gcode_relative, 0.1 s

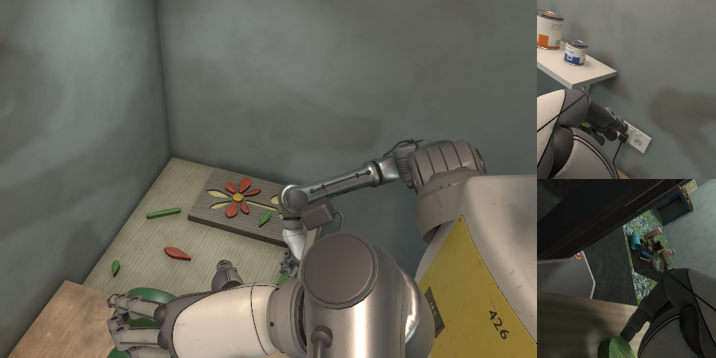R 242 -411 21, 32 19 -93, -44 90 3, 19, tips 14 24 134, 17 73 136, 7 47 80, -11 43 71. L 511 -24 629, 34 -72 -60, -91 -42 0, 104, tips 9 10 133, 25 -112 135, 6 -113 135, -11 -113 131. Camera 475 233 1039, -15 -71 -69, -99 13 9

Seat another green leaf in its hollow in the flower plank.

T1 G91 G1 X0.2 Y0.2 Z1.0 A0.0 B0.0 C0.0 S2.7
T1 M100 (thumb) 0.0 3.7 -0.9
T1 M100 (index) 0.0 -2.3 -1.2
